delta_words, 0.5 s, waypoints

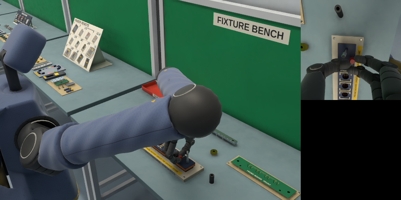R 68 865 1071, 0 100 0, -80 0 -60, 0, tips 0 -12 159, 15 17 162, -15 0 158. Base. Camera 927, -3 49 87, 100 5 0

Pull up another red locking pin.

R right 0 open 42t500477500i500521503m500532504 B500500500
